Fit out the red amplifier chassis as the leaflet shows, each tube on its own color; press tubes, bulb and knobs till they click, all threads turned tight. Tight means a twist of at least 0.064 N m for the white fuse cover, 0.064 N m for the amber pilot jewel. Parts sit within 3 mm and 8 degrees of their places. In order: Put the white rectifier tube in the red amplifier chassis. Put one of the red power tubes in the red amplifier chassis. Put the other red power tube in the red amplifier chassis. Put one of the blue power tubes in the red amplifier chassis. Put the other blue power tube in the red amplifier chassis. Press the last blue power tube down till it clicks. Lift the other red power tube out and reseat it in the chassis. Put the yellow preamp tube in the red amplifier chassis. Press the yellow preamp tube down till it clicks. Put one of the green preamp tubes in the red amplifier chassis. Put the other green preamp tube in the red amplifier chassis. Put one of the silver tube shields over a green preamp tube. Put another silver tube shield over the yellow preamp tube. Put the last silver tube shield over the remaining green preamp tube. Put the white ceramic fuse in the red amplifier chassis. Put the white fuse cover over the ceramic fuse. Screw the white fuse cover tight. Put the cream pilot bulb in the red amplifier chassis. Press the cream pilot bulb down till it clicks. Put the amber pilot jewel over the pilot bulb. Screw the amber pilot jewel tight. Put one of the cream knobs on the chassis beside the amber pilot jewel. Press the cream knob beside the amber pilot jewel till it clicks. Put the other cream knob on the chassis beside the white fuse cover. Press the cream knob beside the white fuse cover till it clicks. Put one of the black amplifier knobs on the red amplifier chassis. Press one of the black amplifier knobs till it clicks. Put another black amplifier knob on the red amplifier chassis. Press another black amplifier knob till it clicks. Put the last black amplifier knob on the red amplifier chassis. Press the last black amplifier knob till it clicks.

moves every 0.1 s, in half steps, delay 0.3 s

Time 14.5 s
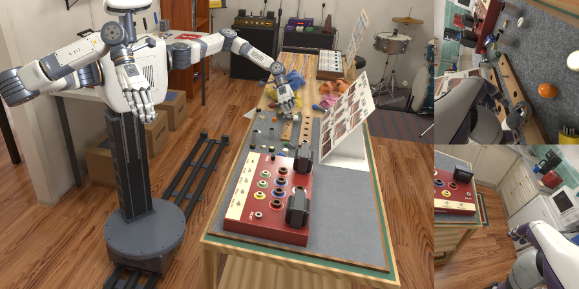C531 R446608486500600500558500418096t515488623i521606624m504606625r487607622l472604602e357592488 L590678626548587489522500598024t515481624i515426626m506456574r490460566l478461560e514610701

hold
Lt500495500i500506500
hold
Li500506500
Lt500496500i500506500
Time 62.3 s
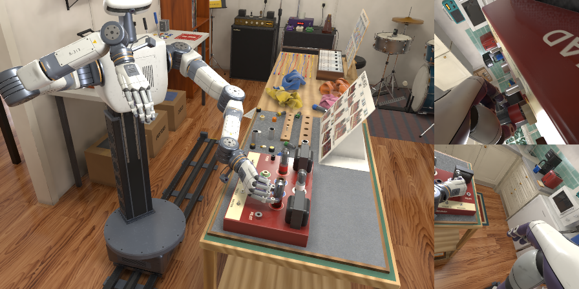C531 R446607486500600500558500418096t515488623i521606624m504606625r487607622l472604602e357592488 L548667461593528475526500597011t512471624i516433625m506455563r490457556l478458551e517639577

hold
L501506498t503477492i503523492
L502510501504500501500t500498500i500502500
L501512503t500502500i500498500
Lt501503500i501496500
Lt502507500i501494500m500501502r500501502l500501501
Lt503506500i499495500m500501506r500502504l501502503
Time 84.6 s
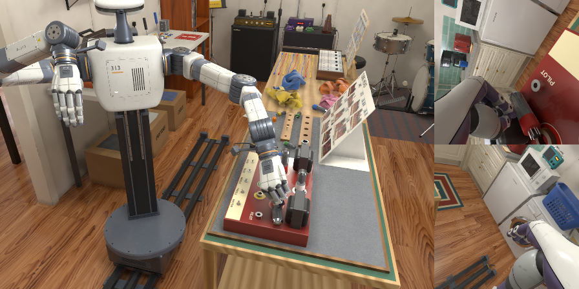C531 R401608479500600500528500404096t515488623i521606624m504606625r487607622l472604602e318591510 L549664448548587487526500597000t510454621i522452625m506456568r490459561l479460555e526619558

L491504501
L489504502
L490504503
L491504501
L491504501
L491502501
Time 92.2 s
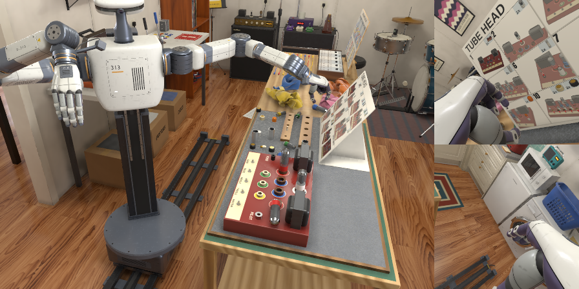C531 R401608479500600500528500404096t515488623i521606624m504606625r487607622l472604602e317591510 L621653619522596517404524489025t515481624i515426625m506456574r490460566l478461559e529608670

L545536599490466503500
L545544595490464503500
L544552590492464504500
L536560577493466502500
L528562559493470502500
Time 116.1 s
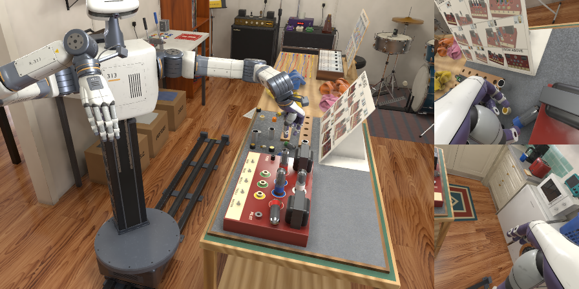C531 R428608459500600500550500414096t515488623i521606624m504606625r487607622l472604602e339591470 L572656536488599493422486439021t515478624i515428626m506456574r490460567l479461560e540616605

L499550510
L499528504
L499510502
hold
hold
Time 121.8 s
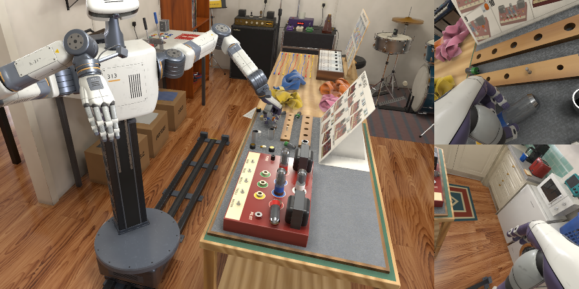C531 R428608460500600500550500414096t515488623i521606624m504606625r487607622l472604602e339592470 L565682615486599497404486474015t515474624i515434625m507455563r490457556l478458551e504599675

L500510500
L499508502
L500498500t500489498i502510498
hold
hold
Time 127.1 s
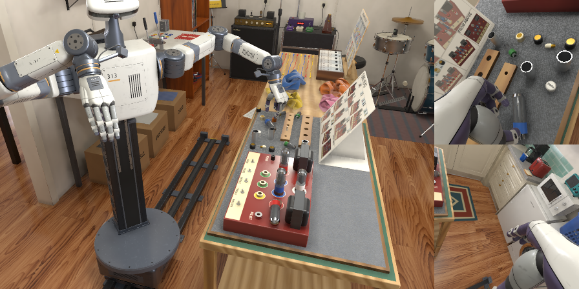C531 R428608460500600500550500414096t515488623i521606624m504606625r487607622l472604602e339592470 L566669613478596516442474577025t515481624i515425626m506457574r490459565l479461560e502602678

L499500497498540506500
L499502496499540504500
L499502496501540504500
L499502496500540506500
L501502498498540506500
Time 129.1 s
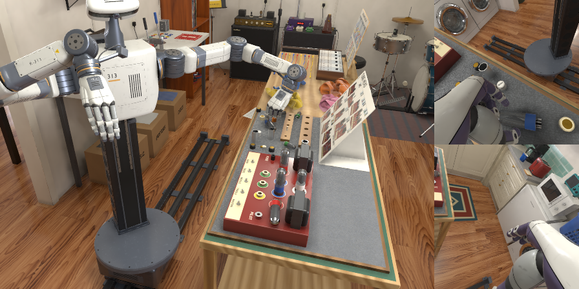C531 R428608460500600500550500414096t515488623i521606624m504606625r487607622l472604602e339592470 L566672611497595531571480568025t515481624i515425626m506457574r490459565l479461560e524609657

L499512497501538504500
L499512497499534504500
L499510497499528504500
L500508500499520504500
L500506500
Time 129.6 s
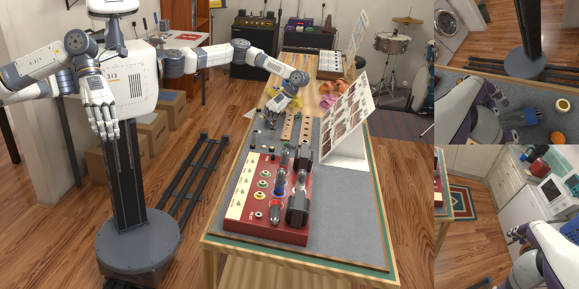C531 R428608460500600500550500414096t515488623i521606624m504606625r487607622l472604602e339592470 L566674610504595530590484540025t515481624i515425626m506457574r490459565l479461560e528610652

L500504500500504500500
hold
hold
L500514500502504501500
L497530501502506501500
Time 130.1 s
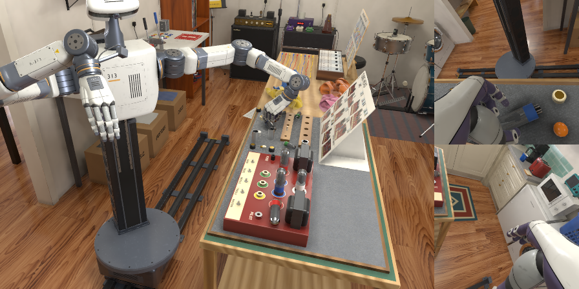C531 R428608460500600500550500414096t515488623i521606624m504606625r487607622l472604602e339592470 L566676610506596528596486526025t515481624i515425626m506457574r490459565l479461560e529611650

L497538501
L499532502
L500520500
L500508500
hold
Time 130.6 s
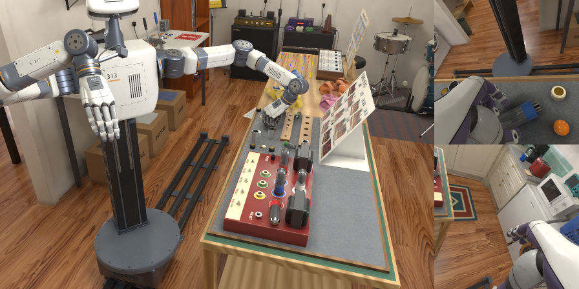C531 R428608460500600500550500414096t515488623i521606624m504606625r487607622l472604602e339592470 L565681610507596529596486522025t515481624i515425626m506457574r490459565l479461560e530611649

hold
Lt500495500i499506500
hold
Lt500495500i500506500
Lt500496500i500507500
Lt500496500i500507500
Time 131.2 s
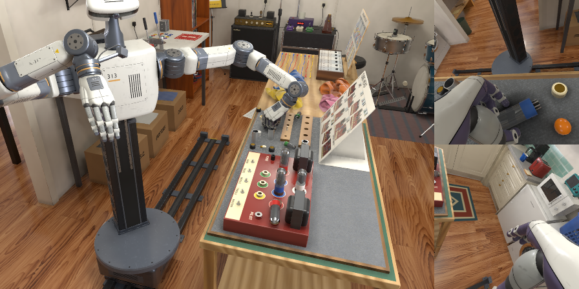C531 R428608460500600500550500414096t515488623i521606624m504606625r487607622l472604602e339592470 L566684610507596529596486523023t515479624i515427626m506457574r490459565l479461560e530612648

Lt500499500i500503499
Lt500495499i501506498l500500499
Lt501490498i502510497m500500497r500500497l500500497
Lt501487497i502512497l501500497
Lm500500497r500500497
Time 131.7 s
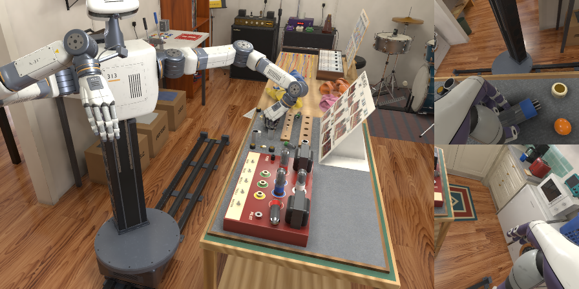C531 R428608460500600500550500414096t515488623i521606624m504606625r487607622l472604602e339592470 L565683610507596529596486523015t515475625i515433626m506457574r490459565l479461560e530612648

Lt501487497i501512497m500500497r500500497l501499498
Lm500500497l501499498
Lm500500497r500500497l500500498
Lm500500497l500500498
Lm500500497r500499497l500500498
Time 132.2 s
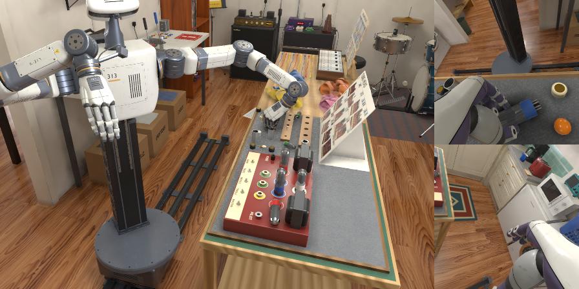C531 R428608460500600500550500414096t515488623i521606624m504606625r487607622l472604602e339592470 L566684610507596529596486523014t515474624i515434626m506457570r490459562l479460556e530612648

L500496500
L499474497499500497500m500499497r500499498l500499498
L498446493496498494500
L498420482490494492500
L496404469485492488500m500499499r499499499l500499499e486496527
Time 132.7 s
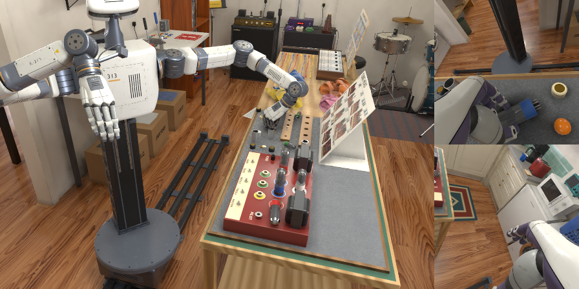C531 R428608460500600500550500414096t515488623i521606624m504606625r487607622l472604602e339592470 L566683610507596529596486523014t515474625i515434626m506456565r490459558l479460553e530612648

L495400454480488484500e488500523
L494404440479486482500e490502516
L491414429477486481500e495500507
L490422420476486479500e500500500
L490430409472484477500e504502495
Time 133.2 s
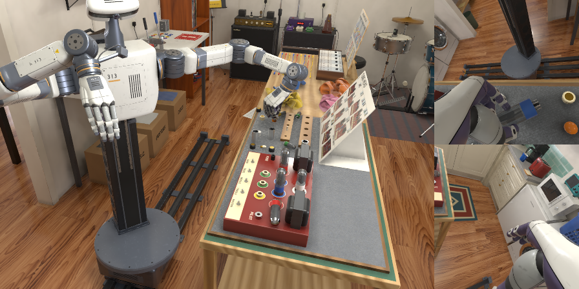C531 R428608460500600500550500413096t515488623i521606624m504606625r487607622l472604602e339592470 L565664604514597520594480529015t515474624i515434626m506455563r490458556l478458551e526610654

L489440407472484477500
L490448403472484477500
L491456401472484477500
L489462399470484477500
L488466396470484477500
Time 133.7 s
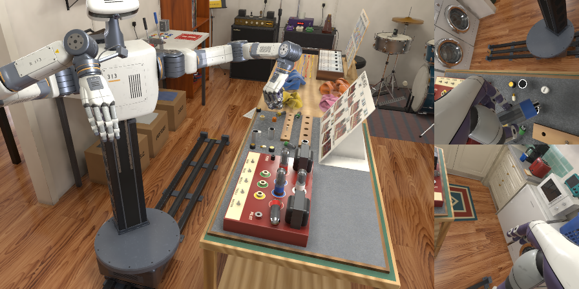C531 R428608460500600500550500413096t515488623i521606624m504606625r487607622l472604602e339592470 L563645583531595501584472547015t515474624i515434626m506455562r490458556l478458551e527610654

L488472398470484477500
L488476396470484477500
L490482397471484475500
L490486397473484475500
L489490394471484475500
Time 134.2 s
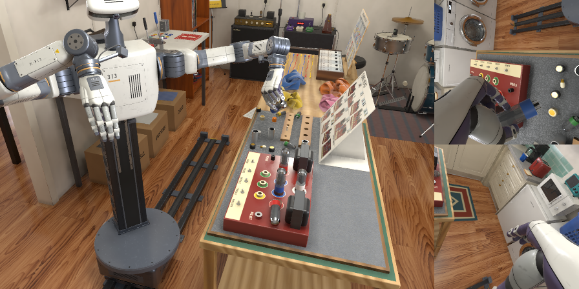C531 R428608460500600500550500413096t515488623i521606624m504606625r487607622l472604602e339592470 L561635556550585485570470565015t515474624i515434626m506455562r490458556l478458551e530610648

L488492396470484477500
L489496399470484477500e519500445
L491498399473484475500e520500437
L491502399473484475500e520502431
L489506400471484475500
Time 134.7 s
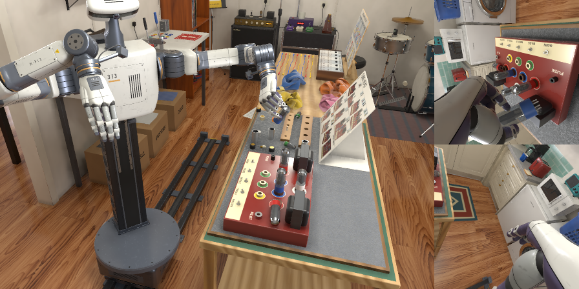C531 R428608460500600500550500414096t515488623i521606624m504606625r487607622l472604602e339592470 L559630530569568475554476581015t515474624i515434626m506455562r490458556l478458551e535610638

L492510404471484475500
L492514410473484475500
L494518421473484475500
L493528432473484475500
L496558456481488483500
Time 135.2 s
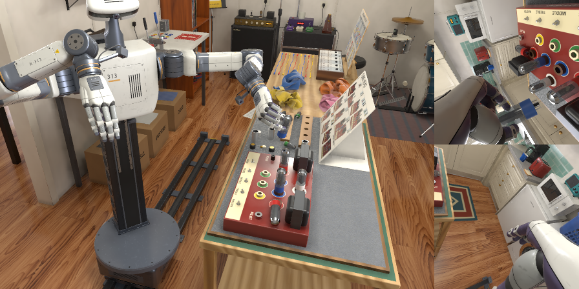C531 R428608459500600500550500414096t515488623i521606624m504606625r487607622l472604602e339592470 L557629505584546472537488592015t515474624i515434626m506455562r490458556l478458551e540612620

L498588480491494490500
L501600498e494538492
L501596503499500497500e494536498
L500578500e495528496
L500560500
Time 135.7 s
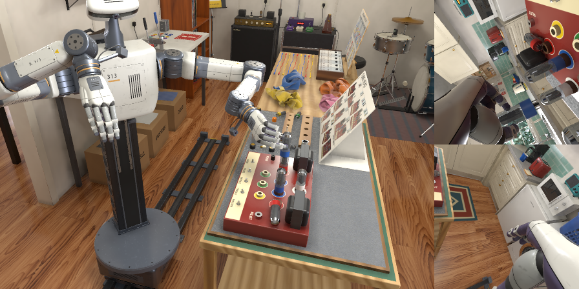C531 R428608459500600500550500414096t515488623i521606624m504606625r487607622l472604602e339592470 L556642491593527475526500597015t515474624i515434626m506455562r490458556l478458551e540624605

L500530500
L499514502
hold
hold
hold
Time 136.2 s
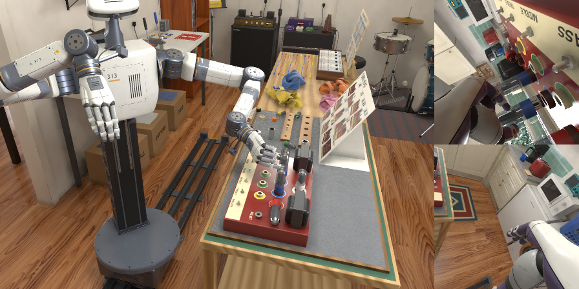C531 R428608459500600500550500414096t515488623i521606624m504606625r487607622l472604602e339592470 L556657491593526475526500597015t515474624i515434626m506455562r490458556l478458551e539628605

L500500500502500501500
L498502499503500503500
L498504499
L500504500
L500504500
L500504500
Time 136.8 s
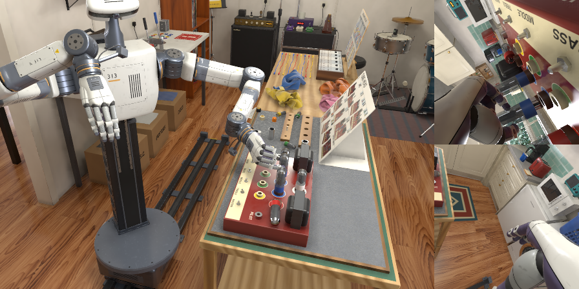C531 R428608459500600500550500414096t515488623i521606624m504606625r487607622l472604602e339592470 L556658491593527475526500597015t515474624i515434626m506455562r490458556l478458551e539628604

hold
L500502500
L500504500
hold
L500504500
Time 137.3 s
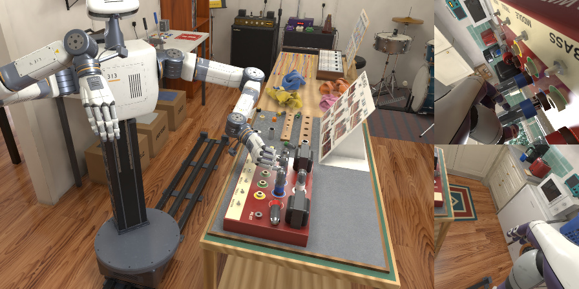C531 R428608460500600500550500414096t515488623i521606624m504606625r487607622l472604602e339592470 L556659491593528475526499597015t515474624i515434626m506455562r490458556l478458551e539629604

L500504500
L500506500
L500508500
L500512500
L500514500
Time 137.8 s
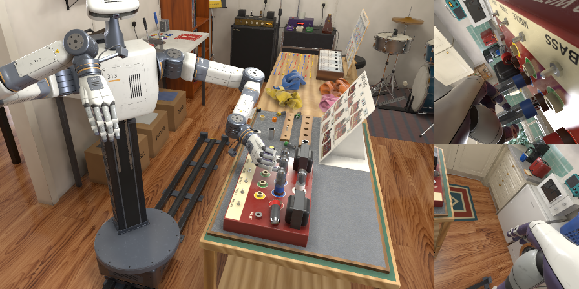C531 R428608460500600500550500414096t515488623i521606624m504606625r487607622l472604602e339592470 L556659491593528475526499597015t515474624i515434626m506455562r490458556l478458551e539629604

L498510499
hold
L500500500
hold
hold
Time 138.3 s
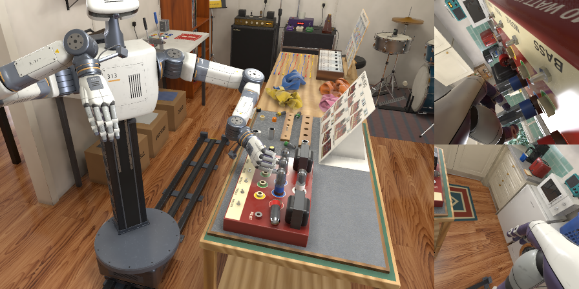C531 R428608460500600500550500414096t515488623i521606624m504606625r487607622l472604602e339592470 L556662491593527475526500597015t514474624i515434626m506455562r490458556l478458551e539630604

hold
hold
hold
Lt503482495i503516495m500501501l500500501
L500504500t504469489i505529489m500501502r500500501
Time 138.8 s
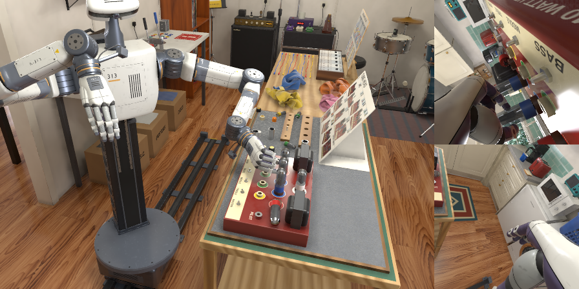C531 R428608460500600500550500414096t515488623i521606624m504606625r487607622l472604602e339592470 L556661491593528475526499597015t514474624i515434626m506455562r490458556l478458551e539630604

L500508500t506459481i508538481
L500512500i507539480m500499500l501500500
L502516501t506460481i506540479r500499499
L502516501
L502518501t508461481m500500499l500500499
L502522501
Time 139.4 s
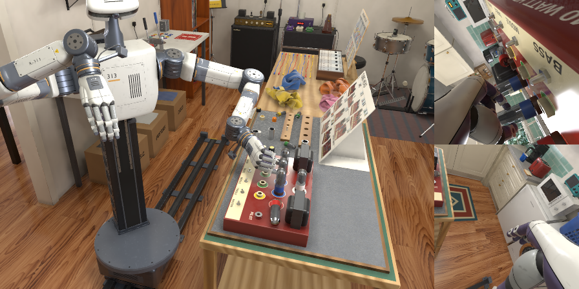C531 R428608460500600500550500414096t515488623i521606624m504606625r487607622l472604602e339592470 L556662491593527475526500597012t513472624i515434626m506455564r490458557l478458552e538630604

L502524501
L502528501
L504530501
L504532501t509462482i509541478
L504534501
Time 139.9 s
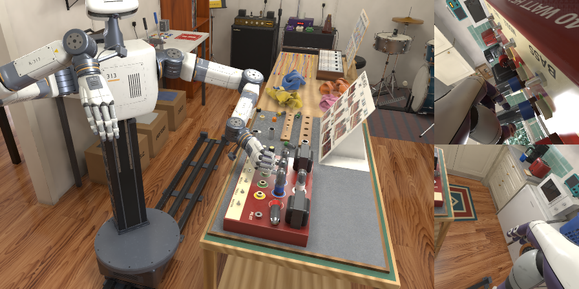C531 R427607460500600500550500414096t515488623i521606624m504606625r487607622l472604602e339592470 L556662491593526475526501597012t511471624i515434626m506455563r490457556l478458551e538631604

L504536501
L504538501
L504540501
L504540499
L506506496500500500500
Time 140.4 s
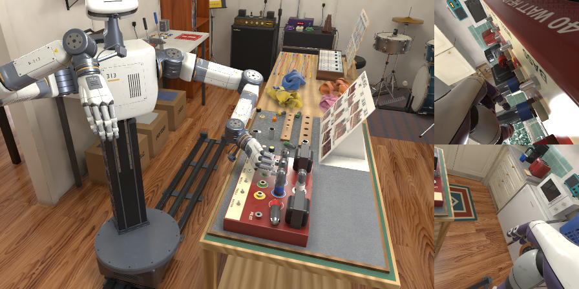C531 R427607460500600500550500414096t515488623i521606624m504606625r487607622l472604602e339592470 L556663491593526474526501596012t507471623i515434625m506455563r490457556l478458551e538632604

L506500496500500500500
hold
Lt513461483i508539480
L502504501
hold
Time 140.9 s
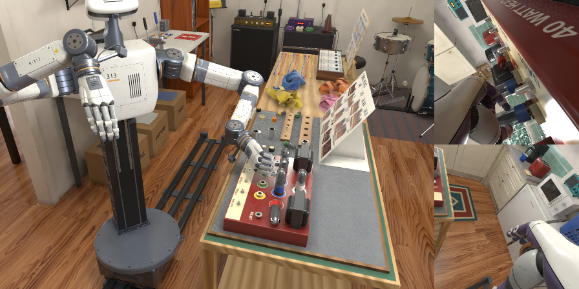C531 R428608460500600500550500414096t515488623i521606624m504606625r487607622l472604602e339592470 L556664490593526474526502596012t506472623i515435625m506455563r490457556l478458551e538633604

hold
hold
hold
hold
hold
